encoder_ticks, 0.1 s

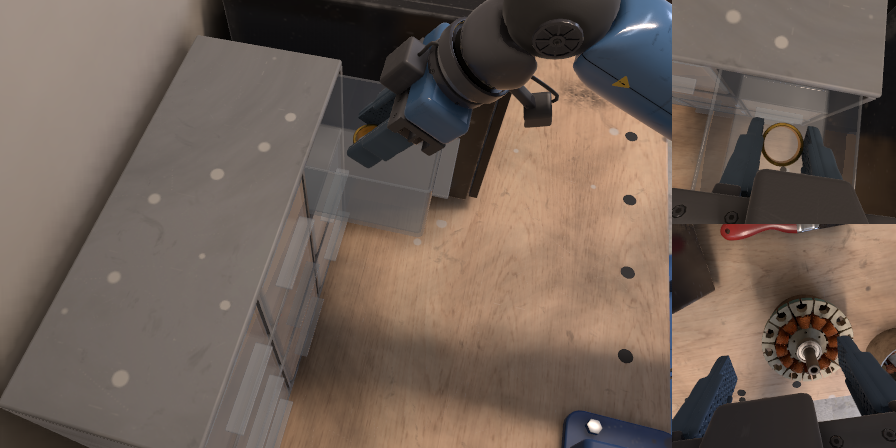R joints 20 49 65 0 -114 -20, 646 -423 164, 0 0 -100, 0 -100 0, 94. L joints 3 58 61 2 -84 -3, 829 250 277, 57 0 -82, 0 -100 0, 37. Torso joints 716. Camera 755 611 737, 15 -48 -87, -97 -26 -3
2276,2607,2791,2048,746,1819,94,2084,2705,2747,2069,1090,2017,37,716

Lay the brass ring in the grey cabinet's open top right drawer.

2277,2606,2793,2048,745,1819,94,2084,2704,2681,2069,1158,2015,27,716
